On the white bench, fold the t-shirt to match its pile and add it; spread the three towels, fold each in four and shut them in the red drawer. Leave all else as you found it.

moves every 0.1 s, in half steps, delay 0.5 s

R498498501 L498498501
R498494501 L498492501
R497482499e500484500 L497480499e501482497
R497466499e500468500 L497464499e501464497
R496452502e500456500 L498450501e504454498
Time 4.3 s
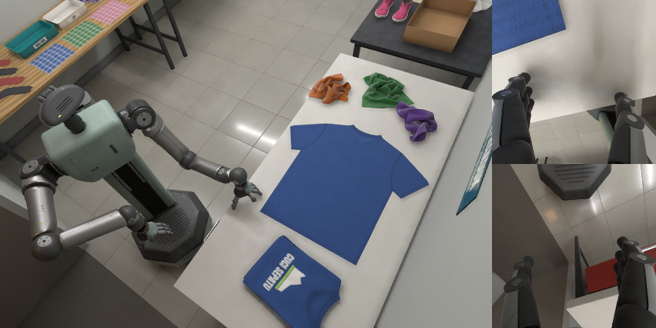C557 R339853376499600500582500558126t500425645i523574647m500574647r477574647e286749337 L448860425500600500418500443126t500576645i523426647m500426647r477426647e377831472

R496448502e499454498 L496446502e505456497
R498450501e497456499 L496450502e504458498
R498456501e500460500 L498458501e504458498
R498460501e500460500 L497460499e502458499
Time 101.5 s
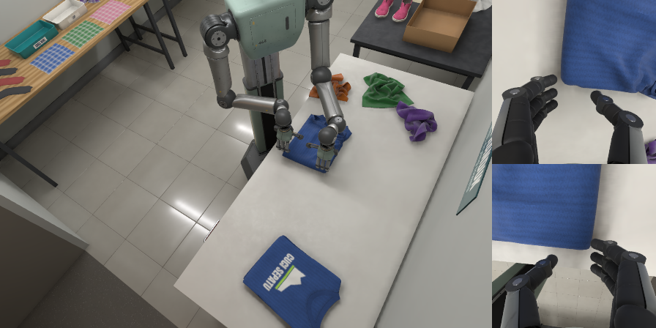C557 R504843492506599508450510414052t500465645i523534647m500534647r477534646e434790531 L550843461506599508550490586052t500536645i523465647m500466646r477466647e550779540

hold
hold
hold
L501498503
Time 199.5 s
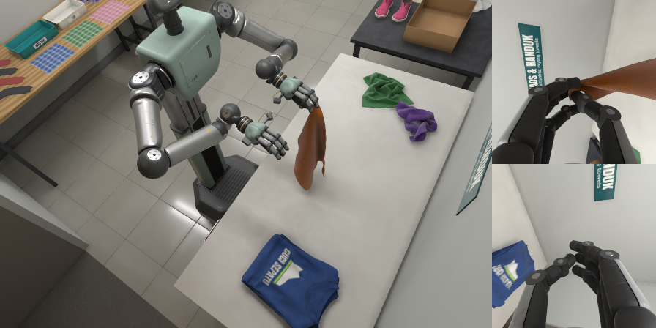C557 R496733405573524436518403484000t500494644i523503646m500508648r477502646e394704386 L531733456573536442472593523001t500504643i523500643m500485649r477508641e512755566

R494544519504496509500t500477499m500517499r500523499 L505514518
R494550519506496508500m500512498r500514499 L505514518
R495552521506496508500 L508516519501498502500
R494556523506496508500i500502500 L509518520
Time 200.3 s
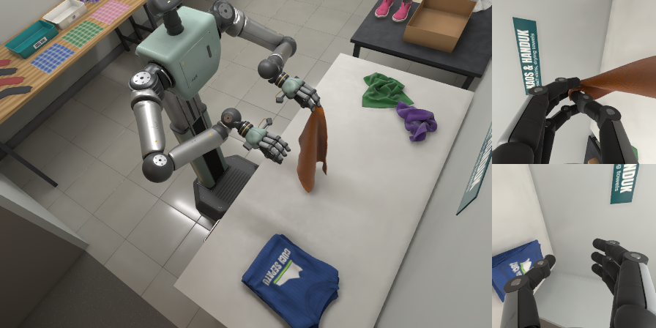C557 R495749410573534441527406479062t500458645i523539646m500538647r477539647e395715387 L534738461574537444471593523001t500504643i523500643m500485649r477508641e511756573

R498564528508496512500 L511522527501498502500
R499566530509496513500 L512524528503498501500
R499564527507496514500 L512524528503498501500
R500566529510498518500 L513524530502496503500
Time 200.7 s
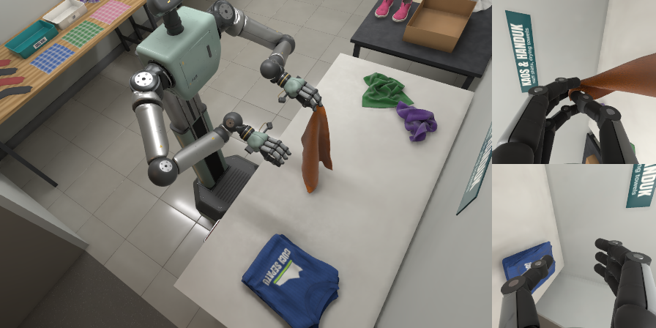C557 R495765415571544445536410475067t500457645i523541646m500542647r477540646e394729390 L537743466574539445469592524001t500504643i523500643m500485649r477508641e509757579

R502566528511502519500 L513524530502494503500
R503566529512502521500 L512526528504494502500
R506562530512500521500 L515526529504494502500
R506564530513500523500 L515528529502492503500
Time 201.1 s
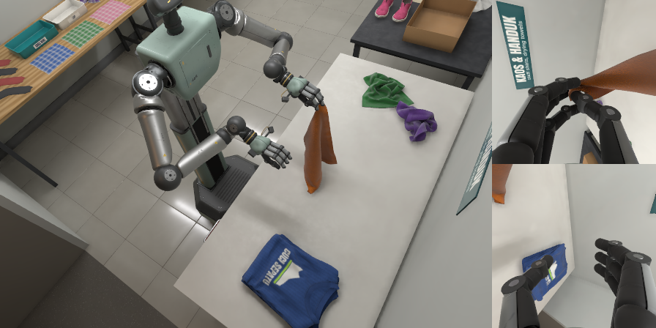C557 R495777420568553450545415472066t500457645i523541646m500541647r477540646e388751400 L539748471575540447469592525001t500504643i523500643m500485649r477508641e507758587

R506560530510502522500 L513526530502492503500
R506558530509502520500 L512524528504494502500
R510556529511500519500 L511526527504496502500
R508554529512500521500 L514522527502494503500
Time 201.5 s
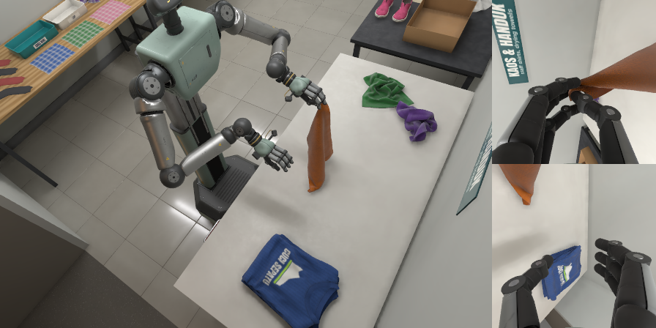C557 R496792426559567455557426465066t500457645i523541646m500541647r477540646e387769415 L543754477575543450466590526001t500504643i523500643m500485649r477508641e505758592

R508550529511502519500 L511524527502494503500
R509548528510502518500 L510524525504494502500
R510546525509500516500 L511520524
R509542523509500516500 L510520522501496502500
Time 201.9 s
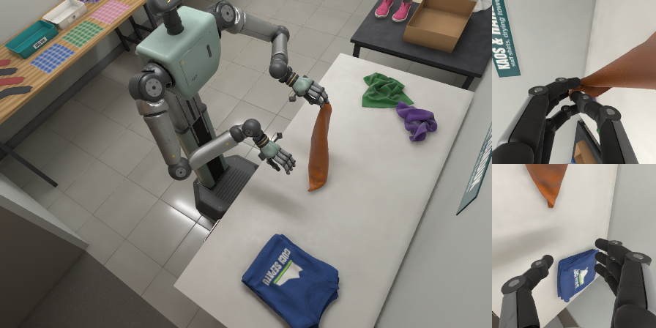C557 R498806432547579460568439459066t500457645i523541646m500541647r477540646e391778430 L546760484577546455462589526001t500504643i523500643m500485649r477508641e504757597

R509538523509500516500 L507518522501494502500
R507534522507502514500 L506516520503494501500
R508530519508502512500 L507516517503496501500
R507526517507500510500 L506514515501498502500
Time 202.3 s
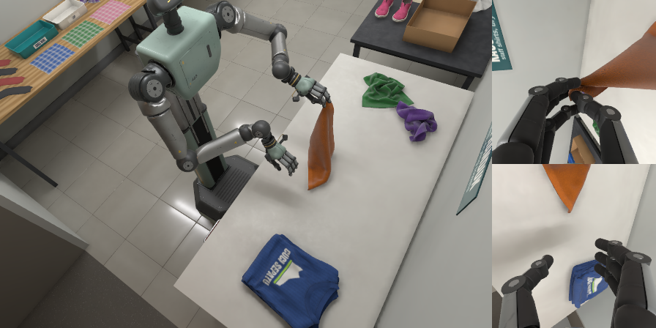C557 R500818439535588467575453454066t500457645i523541646m500541647r477540646e396782441 L549765489578548459460588526001t500504643i523501643m500485649r477508641e501757602

R506526515505500511500 L503512515501498502500
R505522514504500509500 L502510513501496502500
R504516509505500507500 L502508511
R501510504503500505500
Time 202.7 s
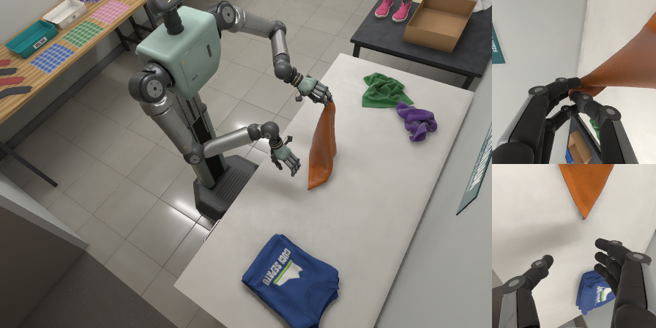C557 R502826444524593472580465451066t500457645i523541646m500541647r477540646e402783449 L552769494578549463458587526001t500504643i523501643m500485649r477508641e501755605

hold
hold
hold
hold
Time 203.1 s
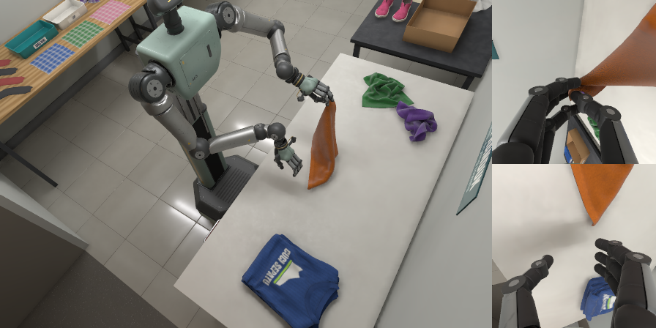C557 R504832447517595475582473450066t500457645i523541646m500541647r477540646e407783454 L554772497579551465456586526001t500504643i523501642m500485649r477508641e499756607

L496500498
R497496495 L493500497
hold
hold
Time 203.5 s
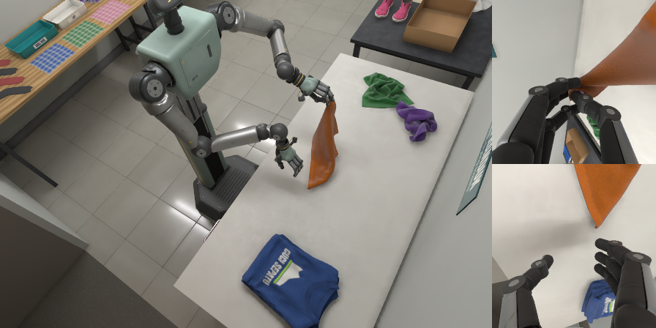C557 R504833447515596476582475449066t500457645i523541646m500541647r477540646e407783455 L554773498579551465456586526001t500504643i523501642m500485649r477508641e499756607

hold
hold
hold
hold
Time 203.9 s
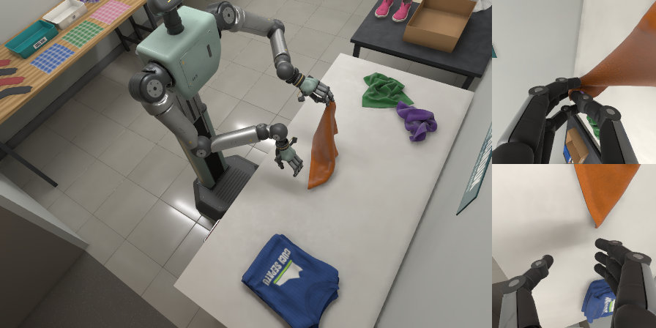C557 R504832447515596476582475449066t500457645i523541646m500541647r477540646e407783454 L554773498579551465456586526001t500504643i523501642m500485649r477508641e500755607

hold
hold
hold
hold
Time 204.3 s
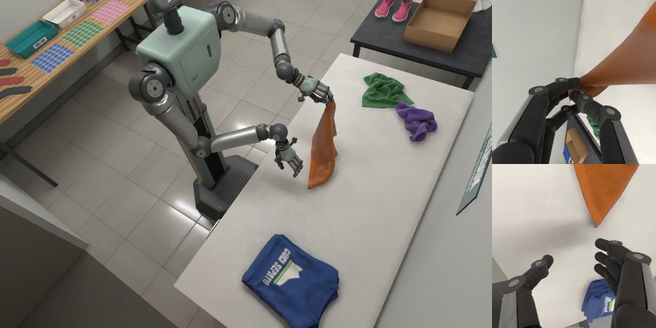C557 R504832447515596476582475449066t500457645i523541646m500541647r477540646e407783454 L554773498579551465456586526001t500504643i523501642m500485649r477508641e500755607

hold
hold
hold
hold
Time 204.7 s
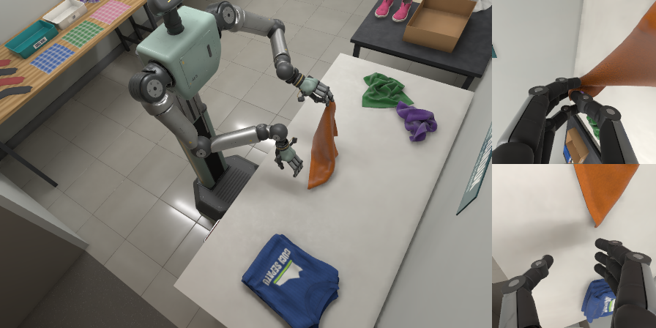C557 R504832447515596476582475449066t500457645i523541646m500541647r477540646e407783454 L554773498579551465456586526001t500504643i523501642m500485649r477508641e500756607

hold
hold
hold
hold
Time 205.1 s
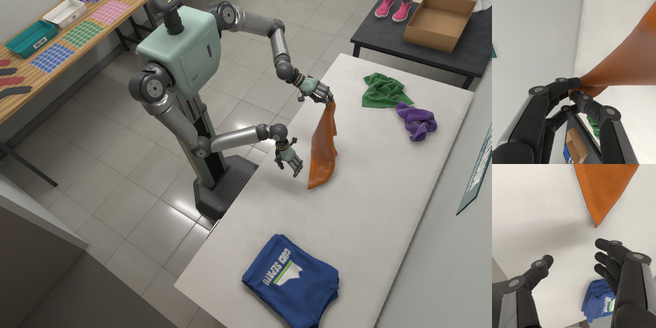C557 R504832447515596476582475449066t500457645i523541646m500541647r477540646e407783454 L554773498579551465456586526001t500504643i523501642m500485649r477508641e500756607

hold
hold
hold
hold
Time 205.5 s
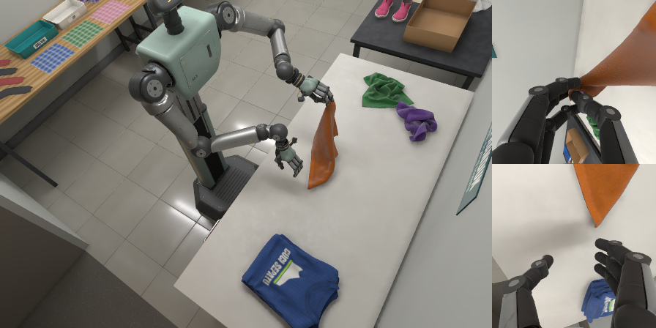C557 R504832447515596476582475449066t500457645i523541646m500541647r477540646e407783454 L554773498579551465456586526001t500504643i523501642m500485649r477508641e500755607

hold
hold
hold
hold
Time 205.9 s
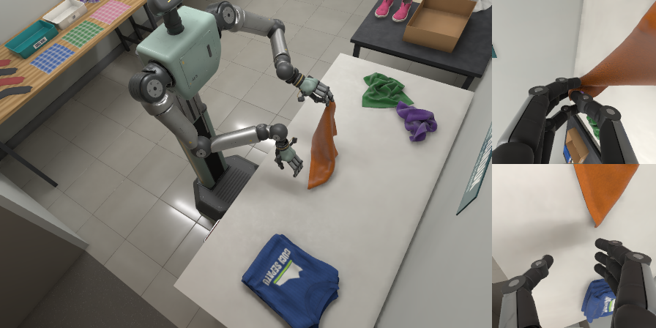C557 R504832447515596476582475449066t500457645i523541646m500541647r477540646e407783454 L554773498579551465456586526001t500504643i523501642m500485649r477508641e500755607

hold
hold
hold
hold
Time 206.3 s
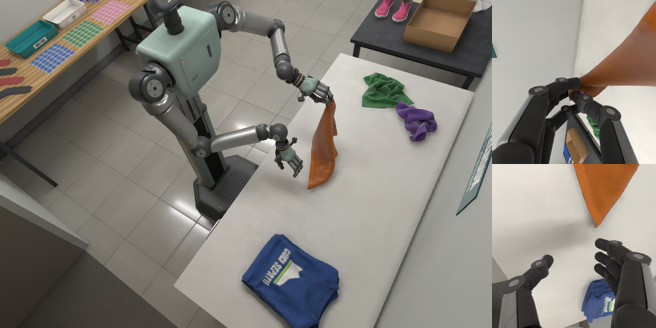C557 R504832447515596476582475449066t500457645i523541646m500541647r477540646e407783454 L554773498579551465456586526001t500504643i523501642m500485649r477508641e500755607

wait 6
L493498500 B501501500
L490498500 B503502500
L487498499 B504502500
L487498499 B505502500
L484498499 B506503500
L478498500 B507504500
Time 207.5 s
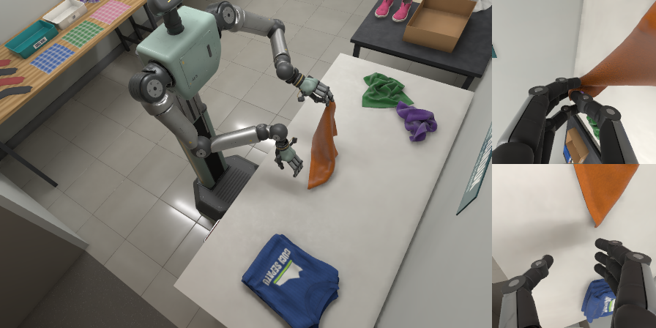C557 R504832447515596476582475449066t500457645i523541646m500541647r477540646e407783455 L554773498579551465456586526001t500504643i523501642m500485649r477508641e500755607

L477498501 B508505500
L475500503501500502500 B509505500
L474500501 B510506500
L471500500 B510506500
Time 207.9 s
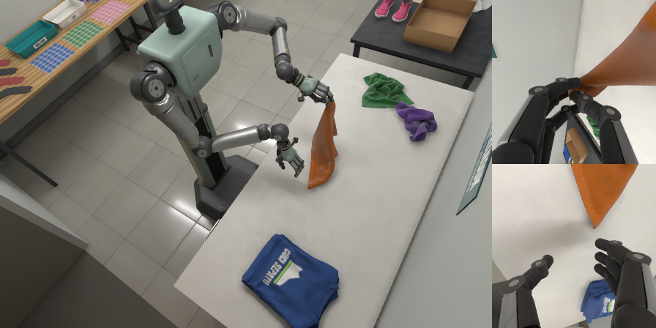C557 R506833446515596476582475449066t500457645i523541646m500541647r477540646e410783454 L554773497579551465456586526001t500504643i523501642m500485649r477508641e505752607

L470498501 B511507500
L467500501 B512507500
L468500503 B512507500
L467500501 B512507500
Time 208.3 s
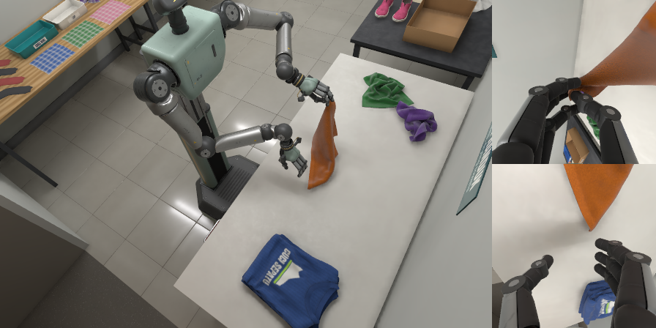C557 R511832446515596476582475449066t500457645i523541646m500541647r477540646e414783454 L554773497578552465455586526001t500504643i523501642m500485649r477508641e513746607

R497498499 L465500502 B512507500
L463502503 B512507500
L468502503 B512507500
L468500503 B512507500
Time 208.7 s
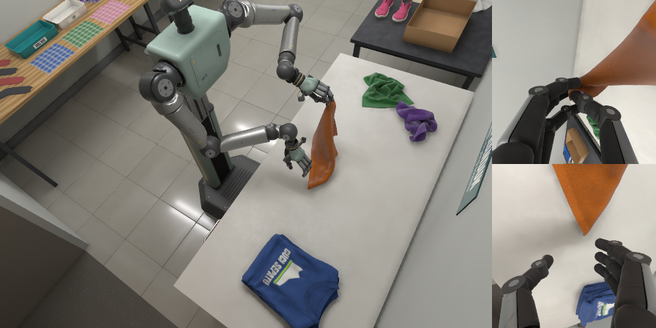C557 R517832446515596476582475449066t500457645i523541646m500541647r477540646e420783454 L554773497578551465456586526001t500504643i523501642m500485649r477508641e526734605

L468500503 B511506500
L471500503 B511506500
L471500500 B510506500
L474500501 B510506500
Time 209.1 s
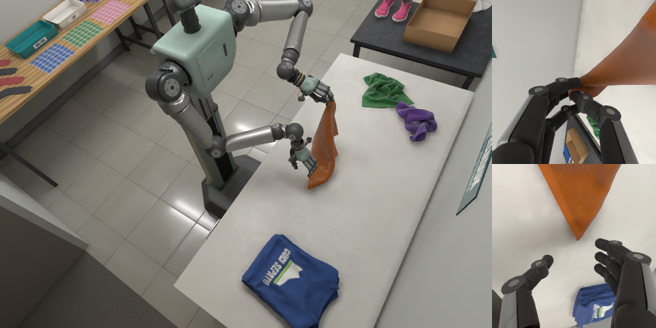C557 R522832445515596476582475449066t500457645i523541646m500541647r477540646e426783453 L554773497578551465456586526001t500504643i523501642m500485649r477508641e536728602

L477500501 B509505500
L478498503 B508504500
L479498502e504498488 B507504500
L483498500502498499500 B506503500
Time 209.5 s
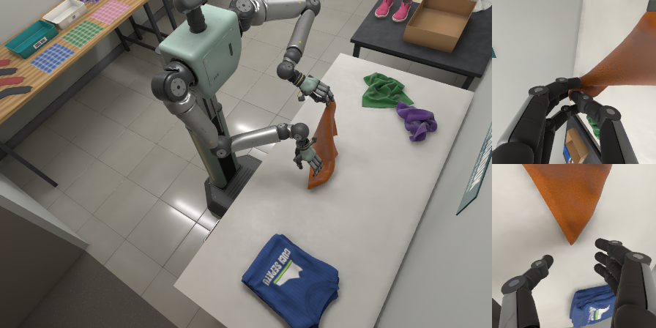C557 R528832445515596476582475449066t500457645i523541646m500541647r477540646e432783453 L554773497578551464456586526001t500504643i523501642m500485649r477508641e543726599

L486498500 B504503499
L488500501500500500500 B503502500
L490498500 B502502500
hold
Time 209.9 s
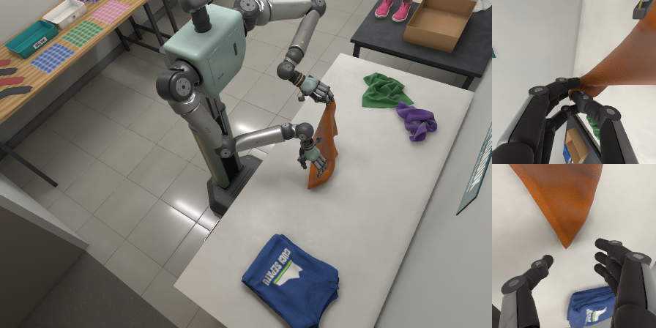C557 R533833444515596476582475449066t500457645i523541646m500541647r477540646e436783452 L554773497578551464456586526001t500504643i523501642m500485649r477508641e548726596

L496498501
hold
hold
hold
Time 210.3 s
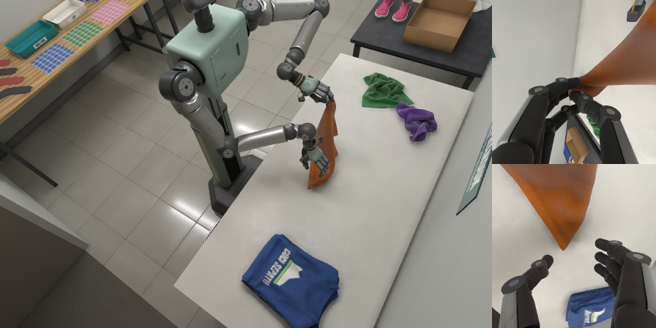C557 R534832444515596476582475449066t500457645i523541646m500541647r477540646e437783452 L554773497578551465456586526001t500504643i523501642m500485649r477508641e551726595

hold
hold
hold
hold
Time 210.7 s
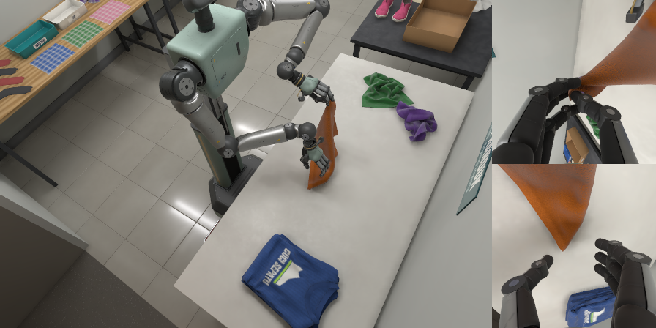C557 R534832444515596476582475449066t500457645i523541646m500541647r477540646e437783452 L554773497578551465456586526001t500504643i523501642m500485649r477508641e551726595

hold
hold
hold
R499500496
